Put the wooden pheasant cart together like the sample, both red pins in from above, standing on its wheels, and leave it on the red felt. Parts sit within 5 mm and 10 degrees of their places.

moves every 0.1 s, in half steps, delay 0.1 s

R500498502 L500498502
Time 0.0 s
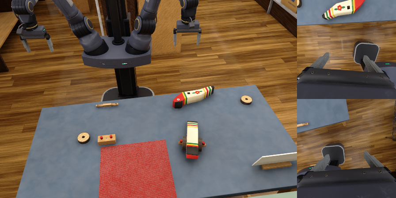C543 R357667520500600500400500502110e360602598 L546677539500600500400500502110e518601610

B504501501
B513504504
B526508509
B539512513
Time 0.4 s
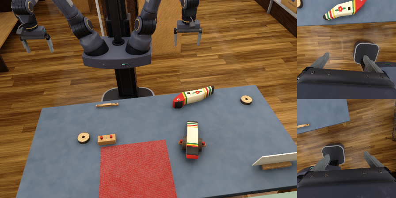C543 R360666515500600500400500501110e362602592 L548676536500600500400500501110e519601606

B549516516
B557518519
B560519520
B563520521
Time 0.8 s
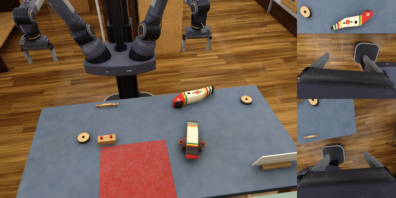C543 R373667487500600500400500495110e371602565 L560676519500600500400500495110e527601588

B559519519
B554517518
R499498506 B547515516
B537512513
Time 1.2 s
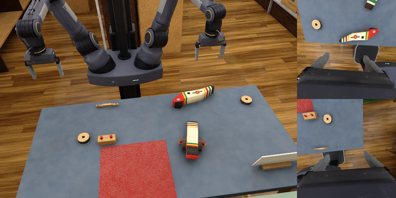C543 R388667461500600500400500490110e381602539 L573677502500600500400500490110e536601570

B524507508
B511503504
hold
hold
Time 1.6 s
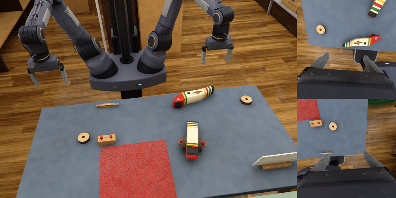C543 R392667454500600500401500489110e384602532 L577676498500600500401500488110e539601565

hold
hold
hold
hold
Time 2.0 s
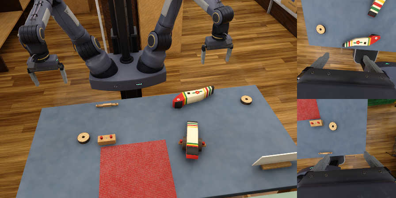C543 R392667454500600500401500489110e384602531 L577677498500600500401500489110e539601565

hold
R504506507502506499500 L496504501500494500500
R510516511503514497460 L490510499500486500466
R518530517506524493460 L483520496500474500500
R527540525510534492460 L477526494500464500500
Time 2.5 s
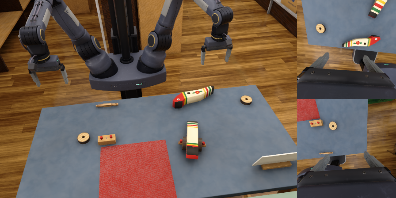C543 R393669455502600502400502495110e384602531 L575678498500600500402500482110e539601564

R535552534513544489460 L471534493500454500500
R542560538516550487460 L467542494500446500500
R542564539516554486464 L465544493500442500500
R543566540516556486500 L463544491498440500500
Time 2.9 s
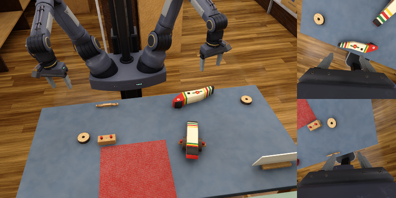C543 R401681461511599510404508528054e385602531 L569686496500600501414500449076e540601563

R546564539516556486500 L461544490498440500500
R546562537516554486500 L463544493500440500500
R546564537516556486500 L463544491500440500500
R544564536516556487500 L463544491500440500500
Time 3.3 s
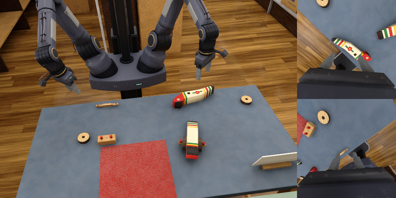C543 R411695469526595514424511564040e385602529 L562696494500600501443501418076e541601559

R544564536516556487500 L463544493498440500500
R544564536516554486500 L463544491498440500500
R545564534516554486500 L463544491500440502500
R542560531516552487500 L465542491500442502500
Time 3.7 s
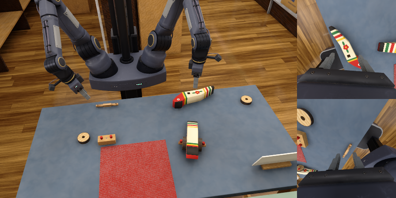C543 R420708476540591512456508590040e385603526 L554705491500600500482500402076e543602554

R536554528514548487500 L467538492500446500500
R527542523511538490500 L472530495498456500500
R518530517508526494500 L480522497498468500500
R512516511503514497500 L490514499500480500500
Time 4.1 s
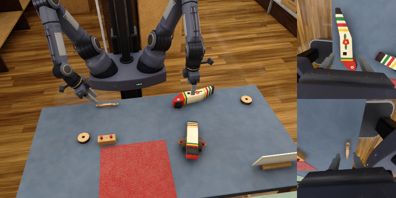C543 R427719481550586506487501599040e385605521 L548713489500600500518500402076e544603549

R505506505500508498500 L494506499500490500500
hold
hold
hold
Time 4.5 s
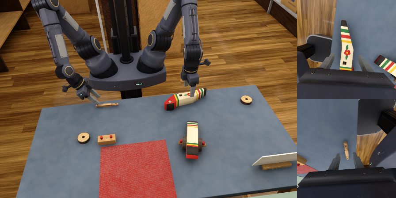C543 R428721482551586504493500600040e385605521 L547714489500600500524500403076e544604547

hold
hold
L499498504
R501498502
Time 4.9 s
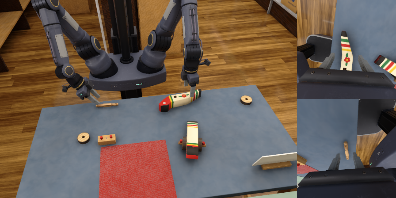C543 R428721482551586504493500600040e385605521 L547714489500600500524500403076e544604548

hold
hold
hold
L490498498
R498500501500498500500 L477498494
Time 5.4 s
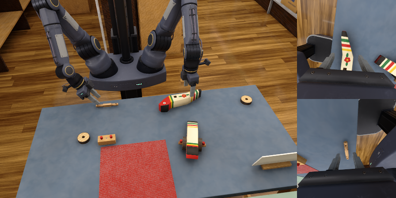C543 R428721482551586504493500600040e385605521 L547714489500600500524500403076e544604548

L460500488
L446500484
L438500482
L440498483
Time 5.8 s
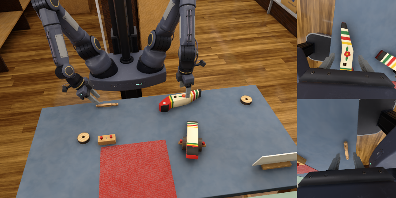C543 R428721482551586505492500600040e385605521 L538714486500600500524500403076e543604544

L452498486
L467498492
L484498496
L494500500
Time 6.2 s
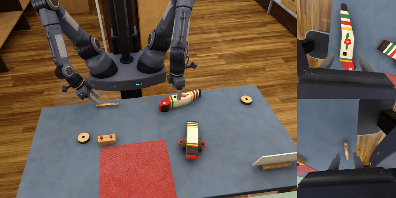C543 R428721482551586505492500600040e385605521 L529714483500600500524500403076e542604541

hold
hold
R500504502 L500508502
R500512502 L500518502
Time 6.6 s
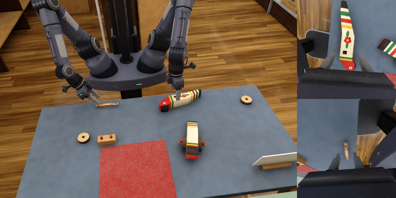C543 R428721482551586505492500600040e385605520 L528714483500600500524500403076e542604540

R500522502 L502532500
R500528502 L502540500500498502500
R500532502 L500550502
R500532502498500500500 L500550502500500500500
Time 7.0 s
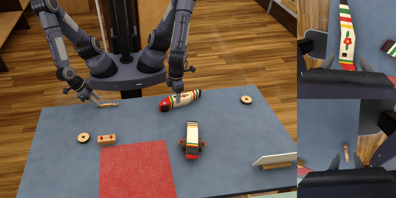C543 R428726482551586505492500600040e384607515 L529722483499600500525500403076e543606534

R500526502 L500544502
R500516502 L500534502
R500506502 L500522502
R500502502500500500460 L500514502500500500460e507510487
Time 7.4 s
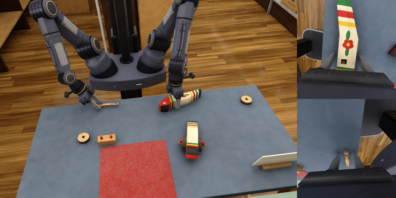C543 R428730482551586504492500600040e383610511 L528730483500600500525500403076e543609527

L500504500500500500460
L502500500500500500460
hold
R500498502 L500500502500500500460
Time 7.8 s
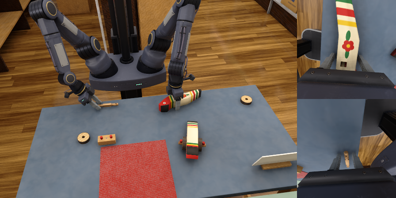C543 R428731482551586504492500600022e383610511 L529732483500600500525501403062e544610527

L500500502500500500460
L500500502500500500490
L500500502500500500490
L500498502500500500490
R500492502 L500492502
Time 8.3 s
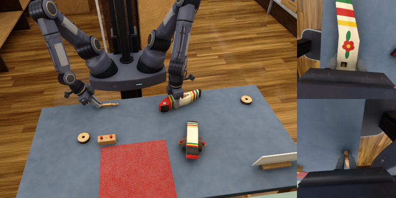C543 R428731482551586504492500600013e383610511 L529732483500600500525500403049e544610527

R500482502 L500482502
R502468500 L500464502
R505458497 L500450502
R509450488500496500500 L496434499499506504500
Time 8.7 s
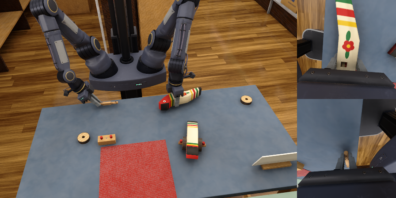C543 R428725482551586504492500600013e384607516 L528725483500600500525500403049e543607532

R513448481500494500500 L491424496500512508500
R520454472500492500500 L484416492502522515500
R525458465500490500500 L476408490502532523500
R531462460500490500500 L470406488501540529500
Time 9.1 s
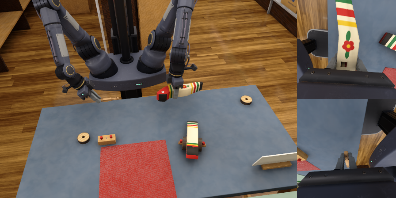C543 R432715476551586507486500599013e387605520 L525708481489599502509503400049e544604543

R531464460500490500500 L466406487500544533500
R529464460500490498500 L465410485495546536500
R529464460500488498500 L465418483491544537500
R529462460498488500500 L463426482486542540500
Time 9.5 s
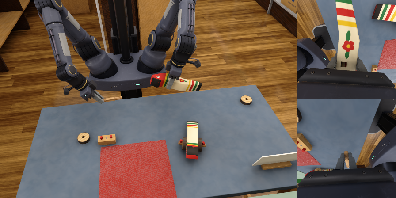C543 R439708467550586512478500598013e390605516 L518690478466594506477498403049e544604546

R530464462498490500500 L461436482483538541500
R531462460498490500500 L461444482478536544500
R529464460500490500500 L463450482474532545500
R529464460500488500500 L464460480471526542500
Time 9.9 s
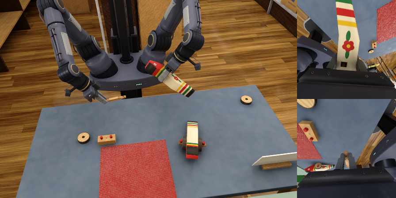C543 R445700459549586515471500596013e393606512 L510678474440580505457473414049e546605545

R529464460500488500500 L464468480467520541500
R529462460500488500500 L464478478461516542500
R528464462500490500500 L466488479457510541500
R530464462500490498500 L466494479455506540500
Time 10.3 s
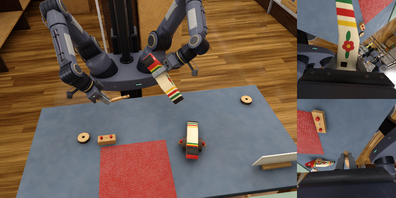C543 R451693450547586519463500593013e398609505 L503673469419559494461439431049e549607544

R530464462499490498500 L468500479453502538500
R535468470498490500500 L469510478450496533500e534522488
R540472481500492500500 L471520478449490530500e539528483
R542482496 L472526479448486526500
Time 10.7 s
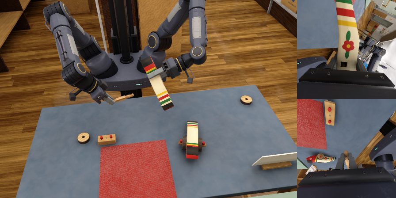C543 R458686444546586522456500590013e403611500 L497675464408532476480412457049e556611542

R540488504500498500500 L474530479448482524500
R534494511 L478530482453482521500
R528496513 L483526485461486517500
R514500510 L486516490470490511500
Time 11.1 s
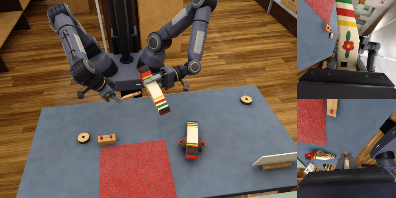C543 R466685445546586523456500590013e406612499 L492682459409508459498401486049e566621535

R505498505 L489508495482492508500
L494504499491496504500
hold
hold
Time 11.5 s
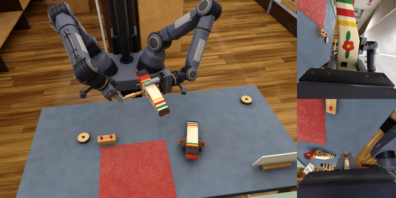C543 R467685445546586523456500590013e407611500 L491683458410501455502400495049e569626532

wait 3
R497500503 L497496503
hold
hold
R498498501 L498498501
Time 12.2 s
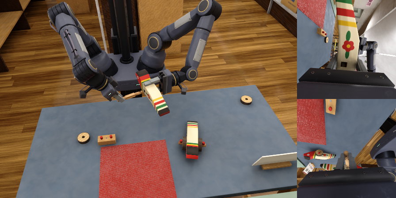C543 R466685446546586523456500590013e406611500 L491683458410501456502400495049e569626532

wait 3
R500498502
R503498503
R505498505500498498500
R509498506
R512498509
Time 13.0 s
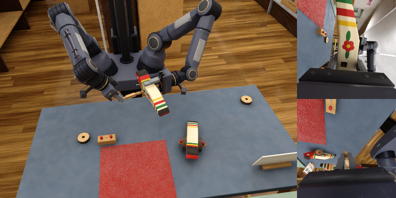C543 R467685446546585523455500589013e407611499 L491683458410501456502400495049e569626532

R520498511
R525498515
R530498518
R534498521
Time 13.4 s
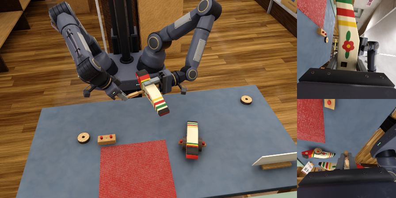C543 R472685448546585524455500589013e409611500 L491683458410501456502400495049e569626532

R534498521
R534498519
R532498519
R532498519
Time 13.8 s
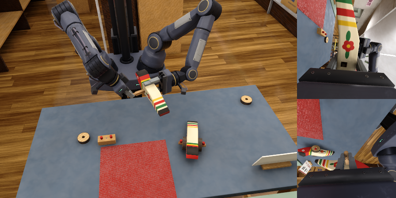C543 R479685452546585524455500589012e411610501 L491683458410501456502400495049e569626532

R532500519
R530500518
R523498514
R512498509
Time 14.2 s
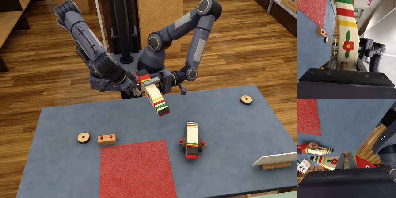C543 R486685455546585524455500589012e414610501 L491683458410501456502400495049e569626532

R505498505
hold
hold
R498498501500500500516
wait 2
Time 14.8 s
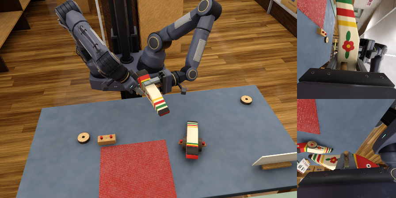C543 R487685456546585524455500589012e415610501 L491683458410501456502400495049e569626532

hold
hold
hold
hold
R496490501
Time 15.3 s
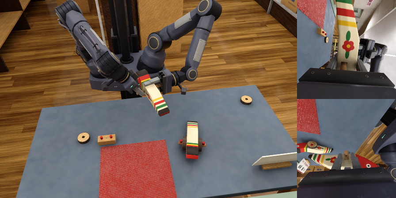C543 R487685456546585524455500589028e415610501 L491683458410501456502400495049e569626532

R490482498
R479476493497500503500
R464478487494500507500
R445492480486498513500
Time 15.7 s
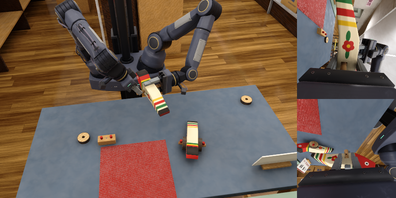C543 R483681454544587522455501589028e413609503 L491683458410501456502400495049e569626532

R425514471480496520540
R406540464472494528540
R394562461469492533540
R391570460468488535540
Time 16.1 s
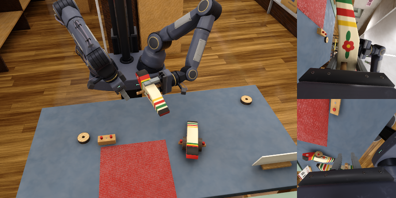C543 R466688447527596507451508587040e411607506 L491683458410501456502400495049e569626532

R387574457468484535540
R387572457470478536500
R385572458474474539500
R389570459477472535500
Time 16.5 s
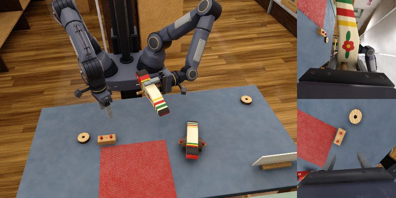C543 R443703437503599489436511576080e411607506 L491683458410501456502400495049e569626532

R389570459478470536500
R402560465484472531500
R421548471487474526500
R439538478491480518500
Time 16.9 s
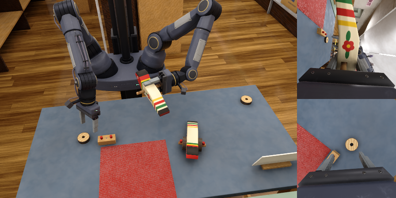C543 R422716429485596475420503561080e412610501 L491683458410501456502400495049e569626532

R462524486495486513500
R481510495
hold
R498498501
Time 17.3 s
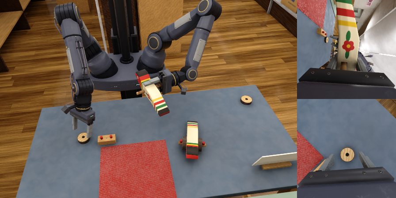C543 R417720428481594472417500555080e413611500 L491683458410501456502400495049e569626532

hold
hold
R500506502
R500514502
R497526503
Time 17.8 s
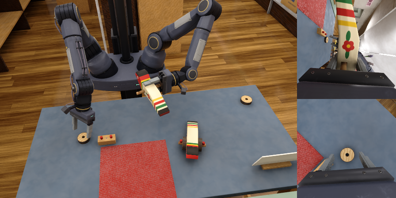C543 R417721427481594472417500555080e413612499 L491683458410501456502400495049e569626532

R497534503498500500500
R497536503
R499534504
R500526502
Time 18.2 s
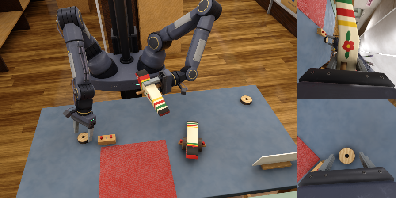C543 R417729428481594471417500555080e416615495 L491683458410501456502400495049e569626532

R500516502500500500460
R498506501500500500460
R500502502500500500460
hold
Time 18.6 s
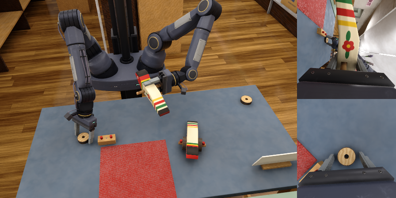C543 R417731428481594471417500555080e417616494 L491683458410501456502400495049e569626532

hold
R498498501
hold
hold
R500498502500500500460
